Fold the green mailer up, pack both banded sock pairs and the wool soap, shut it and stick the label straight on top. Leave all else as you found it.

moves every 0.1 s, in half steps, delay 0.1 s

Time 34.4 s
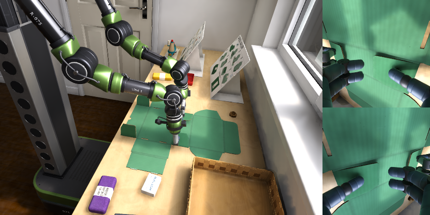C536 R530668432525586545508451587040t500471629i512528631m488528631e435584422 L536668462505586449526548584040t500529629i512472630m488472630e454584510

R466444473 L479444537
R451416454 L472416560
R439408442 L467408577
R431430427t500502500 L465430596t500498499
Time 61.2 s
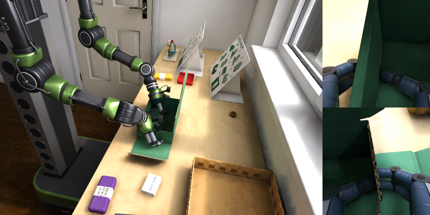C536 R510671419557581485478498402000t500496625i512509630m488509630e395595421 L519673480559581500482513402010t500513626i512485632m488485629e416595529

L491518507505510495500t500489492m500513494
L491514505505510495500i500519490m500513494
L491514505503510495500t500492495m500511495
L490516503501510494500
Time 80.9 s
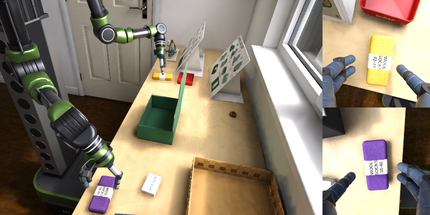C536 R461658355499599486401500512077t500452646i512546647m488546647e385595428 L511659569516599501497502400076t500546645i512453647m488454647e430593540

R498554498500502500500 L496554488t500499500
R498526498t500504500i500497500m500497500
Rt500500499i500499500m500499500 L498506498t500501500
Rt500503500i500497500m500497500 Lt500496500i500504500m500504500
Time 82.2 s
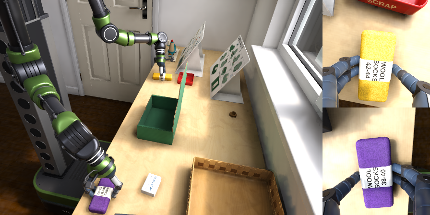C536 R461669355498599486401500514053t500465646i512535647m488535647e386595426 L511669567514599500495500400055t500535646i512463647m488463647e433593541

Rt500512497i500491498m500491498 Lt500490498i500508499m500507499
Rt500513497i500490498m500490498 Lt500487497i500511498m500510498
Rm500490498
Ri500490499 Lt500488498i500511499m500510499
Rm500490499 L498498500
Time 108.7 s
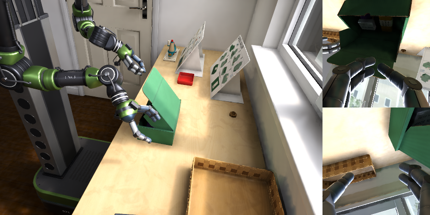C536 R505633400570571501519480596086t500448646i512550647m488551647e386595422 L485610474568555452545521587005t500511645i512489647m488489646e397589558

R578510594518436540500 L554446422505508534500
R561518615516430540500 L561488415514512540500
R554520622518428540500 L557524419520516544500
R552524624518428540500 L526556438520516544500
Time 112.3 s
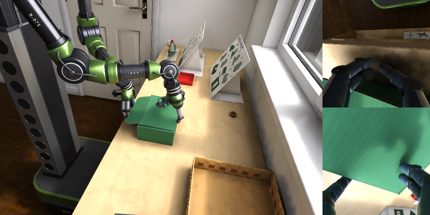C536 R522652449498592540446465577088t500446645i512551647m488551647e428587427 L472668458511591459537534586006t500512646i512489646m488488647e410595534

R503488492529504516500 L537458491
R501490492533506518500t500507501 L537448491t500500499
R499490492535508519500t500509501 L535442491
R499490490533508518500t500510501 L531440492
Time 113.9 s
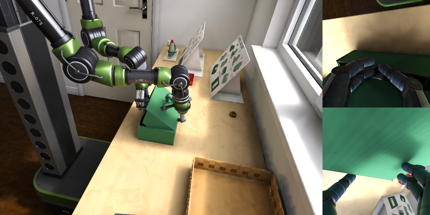C536 R524647446490579560455442568084t500451646i512555645m488548647e436584423 L487650455504592461534535587007t500513646i512489646m488489647e419595523

R488516512474494486500i500494502 L500494500t500499500
R491512507480498491500i500494502 L498496500
Ri500493501
hold
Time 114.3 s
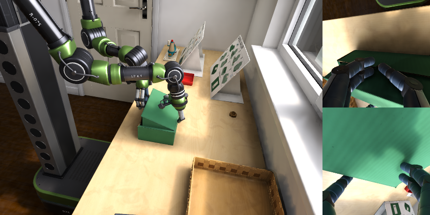C536 R523649448494587548449456574088t500447645i512553647m488551647e431586425 L487650455503592461534535587006t500512646i512489646m488489647e419595523

Rt500501500 Lm500500499
R494508503498500498500i500493500
Rt500502500
Ri500492500
R494506503496500499500 L496494501
R492506503487500496500t500502500 L475490506497500496500
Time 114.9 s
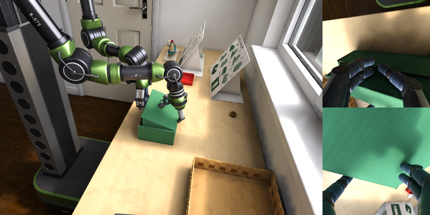C536 R522650448495588547448457574088t500447645i512553646m488551647e430587426 L487650455503592461534535587006t500512646i512489646m488488646e419595523

R489506506478500489500i500491501 L452486519497500492500
R484496504469500482500t500503500 L447484552499500490500
R480482505463502479500 L458482587499500492500
R478472503458502476500 L481482610
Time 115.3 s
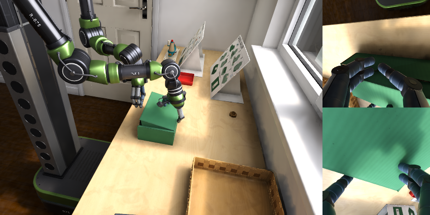C536 R521650448501593536446470579085t500448645i512548647m488551647e425589428 L481647460507592460536535587006t500512646i512489646m488489646e411595532

R480468501458502476500i500498501 L500482613500502498500t500504500i500497501m500497501
R478466499458502476500t500500501i500502500 L523480592502516498500
R476466499460504475500t500499500i500505499 L544476569503532495500i500497500m500497500
R460474502464504477500i500505499 L568468553505552491500
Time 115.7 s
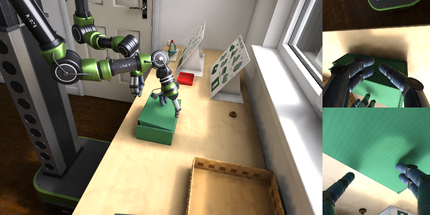C536 R519645448513598515445495583082t500450645i512545647m488551647e419591430 L481645477507591460538535586010t500515646i512487647m488487647e403594538

R448480501469502482500t500499500 L584460555507566489500
R442496502480500489500i500502500 L597454561512578484500
R448508503 L600452565519584479500
R464522501i500501500 L596454561525586474500
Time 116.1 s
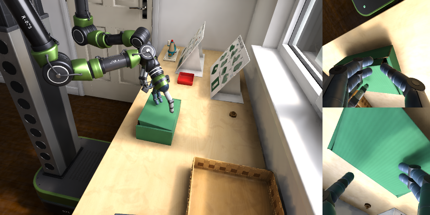C536 R510642448525597495447518583085t500448646i512550647m488551647e407594429 L496637488497593463572528563013t500516646i512486646m488486646e409595531

R478528501 L585458557526580472500
R490534499i500502500 L571466546525568474500
R494534499 L556472539521554479500
R496524501i500503500 L534482524514534486500
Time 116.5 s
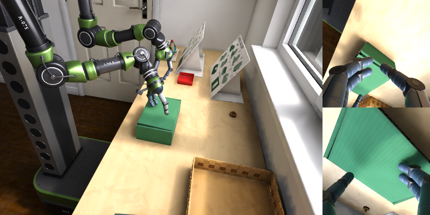C536 R507647448525597495447518583085t500448646i512549647m488551647e405594428 L511631498497598478596509526013t500516646i512486646m488486646e416595529

hold
hold
R498506498i500505501 L498500500500502498500
hold
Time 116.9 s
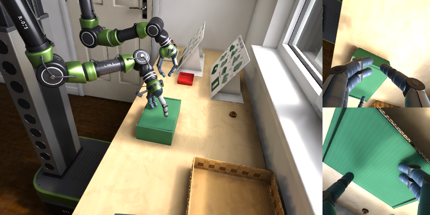C536 R507648448524597496447517583085t500448646i512548646m488551647e406594428 L514629500499598483599503515013t500516646i512486646m488486646e416595529

Ri500506501
hold
R496504501t500504500i500497501m500496500
R491486507t500512500i500488500m500488500
R483470508500502498500m500488500
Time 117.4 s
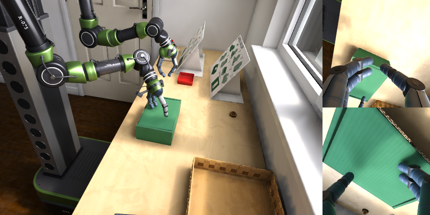C536 R507648448524597496446517583084t500449646i512548647m488550647e406594428 L514629500500598482599503515013t500516646i512486646m488486646e416595529

R478462485508508499500t500511500i500488500m500488500
R469468450518518501500t500512500i500488500m500488500
R459480409529528502500t500512500i500488500m500488500
R449488382537536503500t500512500i500488500m500488500 L498498498
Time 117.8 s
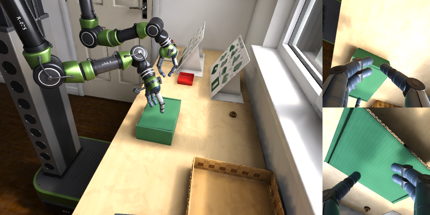C536 R502643445524597500452512587050t500465646i512532647m488534647e400595425 L514629500500598482599503515013t500516646i512486646m488486646e416595529

R443500367543542502500t500503499i500497499m500497499
R440508359545548502500t500513496i500490497m500490497
R439516357546552499500t500503500i500499500m500498500
R437518357546556498500t500511497i500491498m500491498
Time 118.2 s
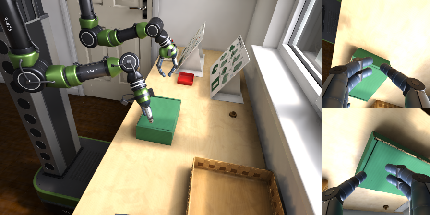C536 R493643422525595519476487596028t500477644i512522645m488523645e388595421 L514629500500598482599503515013t500516646i512486646m488486646e416595529

R438520359546560494500t500499502i500500502m500500502
R436518360543562492500t500505499i500496500m500497500
R435516358543564488500t500513495i500490497m500490497
R435512358542564486500t500497501i500502500m500500501
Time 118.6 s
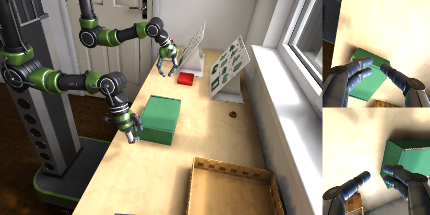C536 R483646398538586534508460591021t500482644i512519646m488520646e382595426 L514629500500598482599503515013t500516646i512486646m488486646e416595529

R435510358542566482500
R434510360539566478500i500507502m500506502
R434510360539564476500
R436510362537564473500m500501500
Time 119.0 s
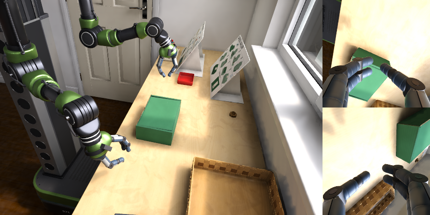C536 R473648376558573536532439572025t500479645i512520646m488520647e384595428 L514629500500598482599503515013t500516646i512486646m488486646e416595529

R436510362536560471500
R436510362536558467500
R436510362533556465500
R436510364533554465500
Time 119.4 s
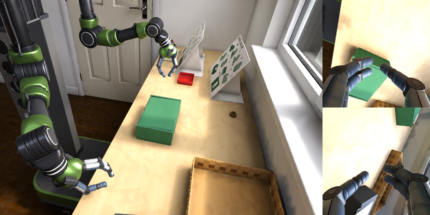C536 R463649352581553525540419542027t500478645i512521646m488521647e390595424 L514629500500598482599503515013t500516646i512486646m488486646e416595529

R437510368533550463500
R440508373533544463500
R448506388528538468500
R457504409523530475500
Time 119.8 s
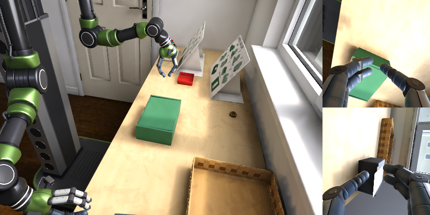C536 R451651325596526505526404510027t500478645i512521646m488521647e393594404 L514629500500598482599503515013t500516646i512486646m488486646e416595529

R472502445514520484500
R486500476507510493500
hold
hold
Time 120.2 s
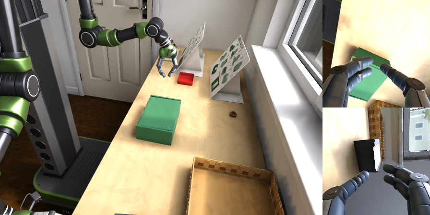C536 R447651315598517495517401499027t500478645i512521646m488521647e392592398 L514629499500598483599503515013t500516646i512486646m488486646e416595529

hold
hold
hold
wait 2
R501498504
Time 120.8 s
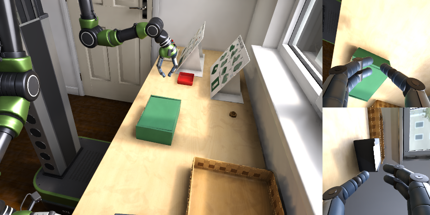C536 R447651315598517495517402499027t500478645i512521646m488521647e392592398 L514629499500598483599503515013t500516646i512486646m488486646e416595529

hold
hold
hold
R523506503t500504500i500497500m500496500
R547514503t500505500i500496500m500495500
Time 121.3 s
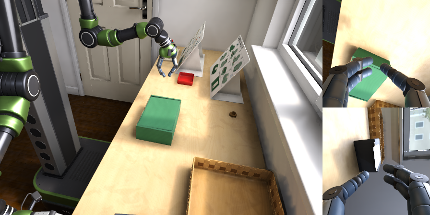C536 R447651316598517495517402499026t500478645i512521646m488521647e392592398 L514629500500598483599503515013t500516646i512486646m488486646e416595529

R565520505500502500500t500505500i500496500m500495500
R565518505t500501500i500499500m500499500
R559514504t500504499i500498500m500497499
R553506501t500501500i500498500m500499500
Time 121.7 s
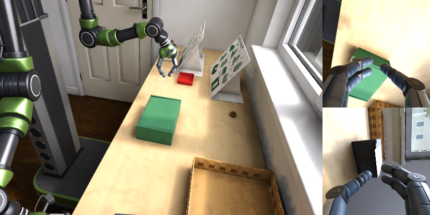C536 R458654316598517495517401499018t500482645i512517646m488517647e395592396 L514629499500598483599503515013t500516646i512486646m488486646e416595529

R548502499t500504499i500498499m500497499 L498498502
R546500499t500508497i500494498m500493498
R531500502t500501500i500499500m500499500
Rt500503499i500497499m500498499
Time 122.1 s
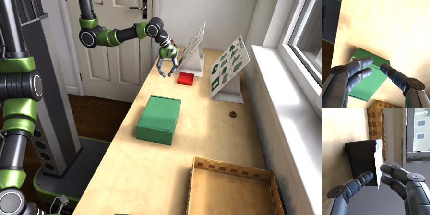C536 R466655316598517495517402499010t500487644i512515645m488513646e397591395 L514629500500598483599503515013t500516646i512486646m488486646e416595529

R502498502t500495502i500502501m500503501
Rt500501501i500499501m500498501
Ri500498501
Rt500503501i500497501m500496501
Rt500504500i500496500m500495500
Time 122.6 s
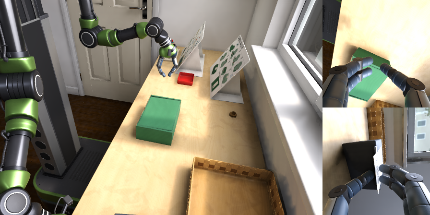C536 R468655316598517494517402499007t500488645i512513646m488511647e398591394 L514629500500598483599503515013t500516646i512486646m488486646e416595529

Rt500504500i500496500m500495500
Rt500505500i500495500m500499500
Ri500495500
Rt500499500i500499500m500498499
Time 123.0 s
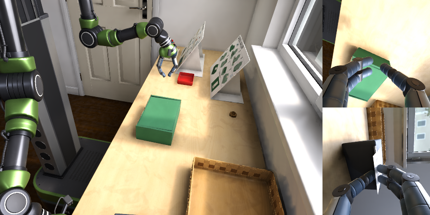C536 R468655316598517494517402499000t500492646i512509647m488509647e398591394 L514629500500598483599503515013t500516646i512486646m488486646e416595529

Rt500504498i500496498m500493498
Rt500509495i500493496m500490496
Rt500512494i500490495m500488495
Ri500491496
R498496502i500491496
R498484502 L502500498
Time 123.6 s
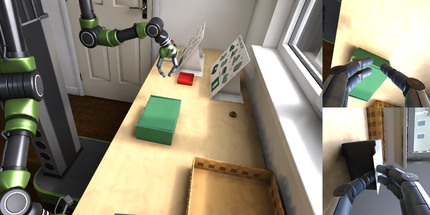C536 R468655316598517494517401499000t500494645i512508646m488508647e398591394 L514629500500598483599503515013t500516646i512486646m488486646e416595529

R498470500 L503500493
R500458502 L507502491
R500448502 L507502491
R503434504 L509502489
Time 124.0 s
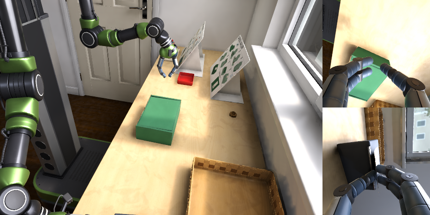C536 R468651316598518494518402499000t500494644i512507646m488507647e397592397 L515629498500598483599503515013t500516646i512486646m488486646e418595528

R507420509 L510502486
R518424540 L510504484
R527438575500502498500 L512504484
R534464608500504498500 L512504484
